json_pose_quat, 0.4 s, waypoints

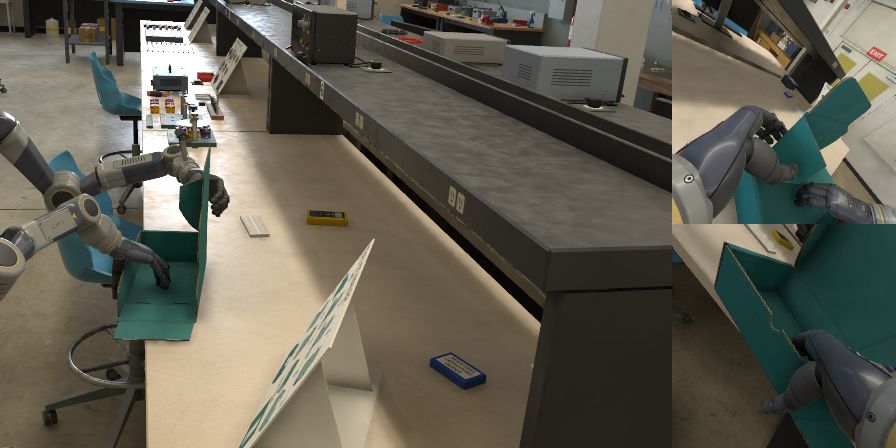R 418 -155 892, 8 1 -100, 96 28 8, 89, tips 15 -5 124, 21 98 125, 4 100 124, -12 99 122, -28 98 106. L 581 -22 1046, -37 -89 -26, -92 39 -1, 46, tips 14 -15 124, 21 -76 125, 4 -77 125, -13 -77 122, -27 -82 111. Base. Camera 278 -1758 1623, 33 88 -33, 94 -33 7
{"right": {"position": [0.418, -0.155, 0.892], "rotation": [0.028, 0.601, 0.798, 0.029], "gripper": 0.089, "thumb": [0.015, -0.005, 0.124], "index": [0.021, 0.098, 0.125], "middle": [0.004, 0.100, 0.124], "ring": [-0.012, 0.099, 0.122], "little": [-0.028, 0.098, 0.106]}, "left": {"position": [0.581, -0.022, 1.046], "rotation": [0.506, 0.437, -0.661, 0.340], "gripper": 0.046, "thumb": [0.014, -0.015, 0.124], "index": [0.021, -0.076, 0.125], "middle": [0.004, -0.077, 0.125], "ring": [-0.013, -0.077, 0.122], "little": [-0.027, -0.082, 0.111]}, "base": [0.000, 0.000, 0.000]}

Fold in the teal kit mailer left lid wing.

{"right": {"position": [0.412, -0.159, 0.869], "rotation": [-0.007, 0.605, 0.796, -0.009], "gripper": 0.074, "index": [0.021, 0.098, 0.126], "middle": [0.004, 0.081, 0.128], "ring": [-0.012, 0.100, 0.122], "little": [-0.028, 0.099, 0.105]}, "left": {"position": [0.579, -0.029, 1.048], "rotation": [0.503, 0.450, -0.652, 0.346], "gripper": 0.035, "thumb": [0.015, -0.020, 0.124], "index": [0.021, -0.071, 0.125], "middle": [0.004, -0.070, 0.125], "ring": [-0.013, -0.069, 0.122], "little": [-0.028, -0.090, 0.109]}}
